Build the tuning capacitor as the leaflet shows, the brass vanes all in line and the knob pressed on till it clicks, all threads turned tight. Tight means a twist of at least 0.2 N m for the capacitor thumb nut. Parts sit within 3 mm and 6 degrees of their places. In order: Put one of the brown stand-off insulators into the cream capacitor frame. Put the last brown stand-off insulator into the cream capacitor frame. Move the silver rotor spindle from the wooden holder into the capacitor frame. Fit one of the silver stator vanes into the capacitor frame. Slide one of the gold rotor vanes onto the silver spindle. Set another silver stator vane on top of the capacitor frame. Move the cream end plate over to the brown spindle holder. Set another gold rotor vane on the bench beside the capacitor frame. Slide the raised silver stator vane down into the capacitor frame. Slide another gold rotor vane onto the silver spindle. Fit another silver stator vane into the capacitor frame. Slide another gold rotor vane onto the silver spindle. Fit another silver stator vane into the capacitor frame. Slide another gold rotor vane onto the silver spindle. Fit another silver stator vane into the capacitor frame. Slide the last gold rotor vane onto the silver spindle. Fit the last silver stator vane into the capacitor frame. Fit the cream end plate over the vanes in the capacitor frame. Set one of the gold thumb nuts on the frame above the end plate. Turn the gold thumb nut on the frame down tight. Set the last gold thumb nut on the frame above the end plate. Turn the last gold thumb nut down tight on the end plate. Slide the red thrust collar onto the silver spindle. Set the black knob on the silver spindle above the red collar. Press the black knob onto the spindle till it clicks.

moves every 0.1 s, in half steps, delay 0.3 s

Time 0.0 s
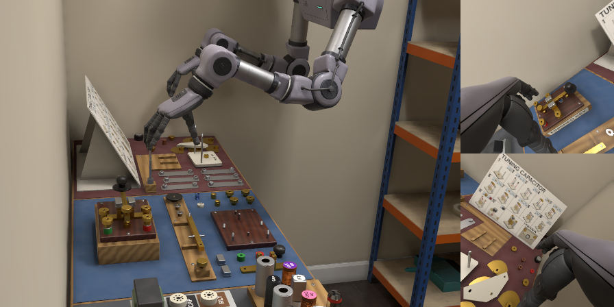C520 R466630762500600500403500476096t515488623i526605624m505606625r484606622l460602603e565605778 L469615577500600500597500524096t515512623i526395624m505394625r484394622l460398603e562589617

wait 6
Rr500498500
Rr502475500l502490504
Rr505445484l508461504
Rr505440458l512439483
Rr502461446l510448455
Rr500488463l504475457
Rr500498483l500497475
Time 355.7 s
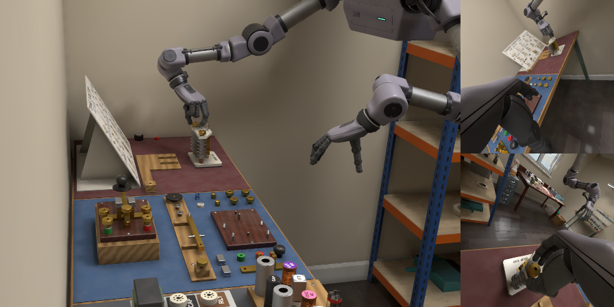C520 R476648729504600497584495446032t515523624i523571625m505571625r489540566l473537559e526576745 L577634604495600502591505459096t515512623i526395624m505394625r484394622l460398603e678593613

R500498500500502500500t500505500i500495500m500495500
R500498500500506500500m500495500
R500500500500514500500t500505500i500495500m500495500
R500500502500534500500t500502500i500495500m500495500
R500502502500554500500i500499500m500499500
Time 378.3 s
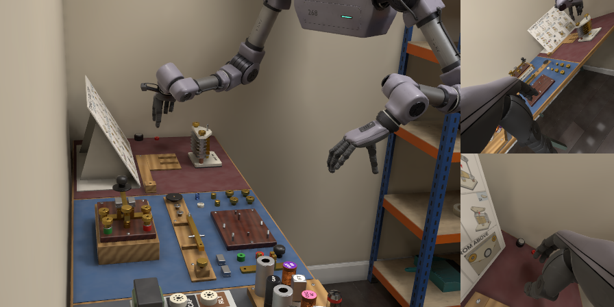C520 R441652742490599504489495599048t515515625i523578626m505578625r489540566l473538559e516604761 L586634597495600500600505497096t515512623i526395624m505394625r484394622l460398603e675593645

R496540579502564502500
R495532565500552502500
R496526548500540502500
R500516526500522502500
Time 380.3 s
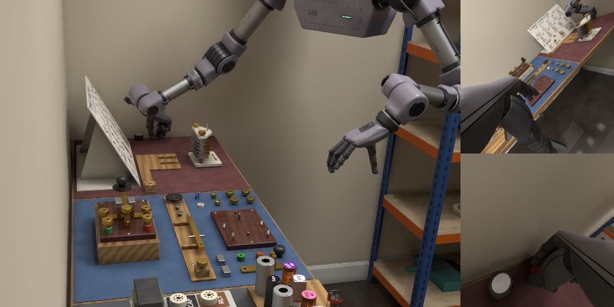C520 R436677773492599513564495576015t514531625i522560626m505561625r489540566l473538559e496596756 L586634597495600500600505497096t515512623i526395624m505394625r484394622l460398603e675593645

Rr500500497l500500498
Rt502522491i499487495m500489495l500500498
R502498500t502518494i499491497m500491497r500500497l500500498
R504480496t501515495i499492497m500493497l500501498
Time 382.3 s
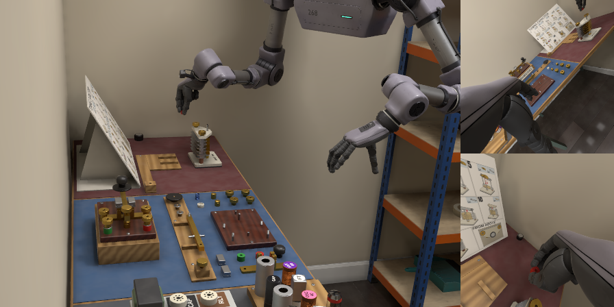C520 R464639735488599496454498589010t514533624i521557625m505559625r488543556l472540551e540607769 L586634597495600500600505497096t515512623i526395624m505394625r484394622l460398603e675593645

hold
R500500500t501513496
hold
Ri500494498
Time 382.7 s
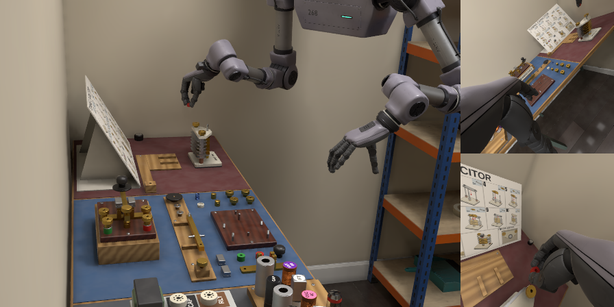C520 R470629726486599494432495573010t514533624i521557625m505559625r488543556l472540551e552609761 L586634597495600500600505497096t515512623i526395624m505394625r484394622l460398603e675593645

hold
B498504500
B492515502
B485527504
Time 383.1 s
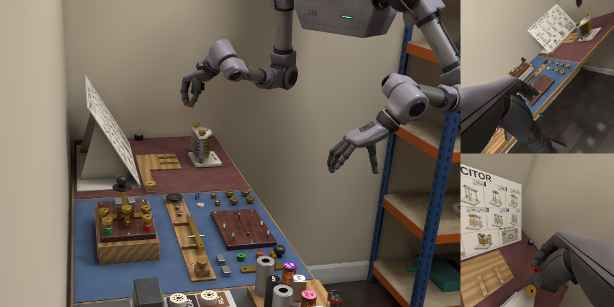C520 R470629726486599494432495574010t514533624i521557625m505559625r488543556l472540551e553609761 L586634597495600500600505497096t515512623i526395624m505394625r484394622l460398603e675593645

B481534506
B482532505
B488522503
hold
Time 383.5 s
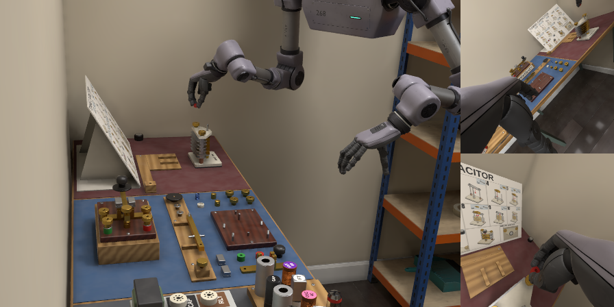C520 R479629723486599494432495573010t514533624i521557625m505559625r488543556l472540551e559609759 L596634595495600500600505498096t515512623i526395624m505394625r484394622l460398603e682593644

hold
hold
hold
hold
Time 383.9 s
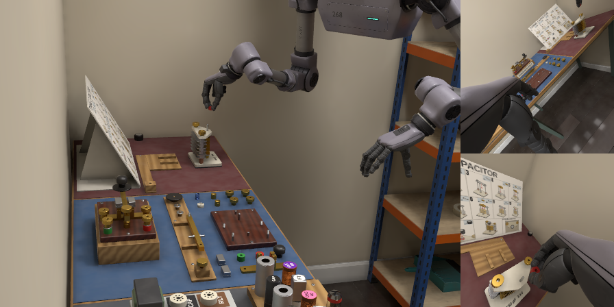C520 R488630720486599494431495572010t514533624i521557625m505559625r488543556l472540551e570609756 L607634593495600500600505499096t515512623i526395624m505394625r484394622l460398603e694593643

hold
Rt502512496m500494497
hold
hold
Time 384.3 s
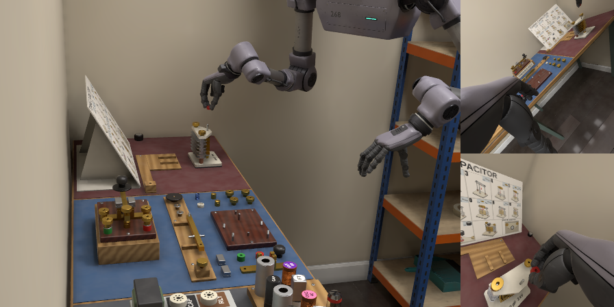C520 R487630720486599494431495572010t514533624i521557625m505559625r488543556l472540551e569609757 L606634593495600500600505499096t515512623i526395624m505394625r484394622l460398603e694593643

Rt502513496m500493497
R500508500t502515495i499493497
R500530498t502516495
R500548498m500492497
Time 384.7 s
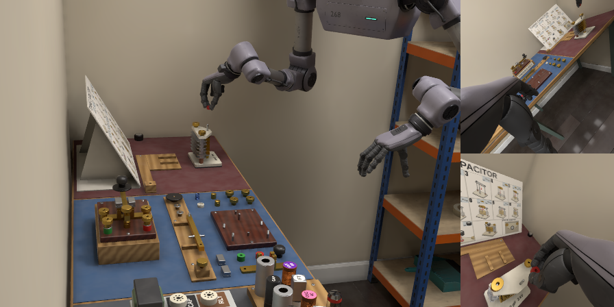C520 R487629720486599494431495572010t514533624i521557625m505559624r488543556l472540551e569609757 L606634593495600500600505499096t515512623i526395624m505394625r484394622l460398603e694593643

R500548498t502517495i499492498
R500536498
R500524500500498500500t501516495
R500512500t501513496i500493498m500493497
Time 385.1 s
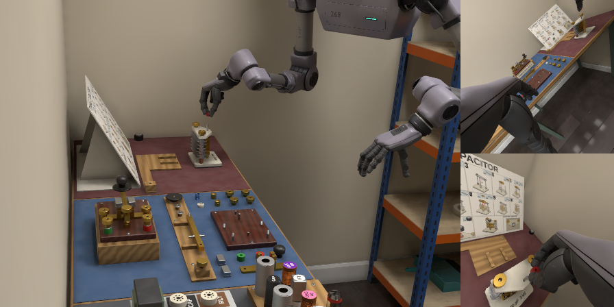C520 R487637720487599494431495572009t515534624i521557625m505559625r488543556l472540551e571609757 L606634593495600500600505499096t515512623i526395624m505394625r484394622l460398603e694593643

Rt501510497i500495498m500494497
Rt501507498i500496498m500495498
Rt501506498m500496498
Rt501506498i500497499
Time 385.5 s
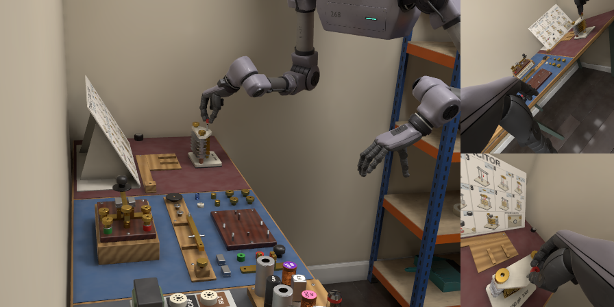C520 R487641720487599494431495572010t514534624i521557626m505560625r488543556l472540551e572608758 L606634593495600500600505499096t515512623i526395624m505394625r484394622l460398603e694593643

Rt501508498i500496499
Rt501512497i500495499m500494498
Rt501514496i500493498m500493497
Rt501513496
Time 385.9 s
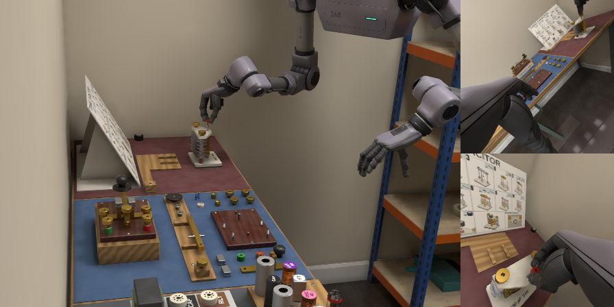C520 R487641720486599494431495572011t514533624i521557625m505559624r488543556l472540551e572608758 L606634593495600500600505499096t515512623i526395624m505394625r484394622l460398603e694593643

Rt501511497i500494498m500494498
Rt501509497i500496498m500495498
R498502500t501508498
R496504500t501507498i500497499m500496498
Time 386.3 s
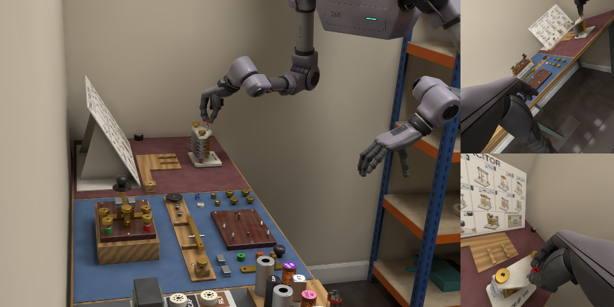C520 R487641720486599494431495572010t514533624i521557625m505559625r488543556l472540551e572608758 L606634593495600500600505499096t515512623i526395624m505394625r484394622l460398603e694593643

R494508499t501508498i500496499m500495498
R496512498t501510497
R500514500t501508498
hold
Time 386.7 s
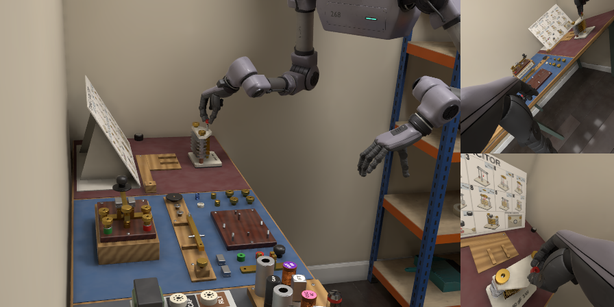C520 R487642720486599494431495572011t514533624i521558625m505559625r488543556l472540551e572608758 L606634593495600500600505499096t515512623i526395624m505394625r484394622l460398603e694593643

R500502500
Rm500496498
Rt501507498i500497499
hold
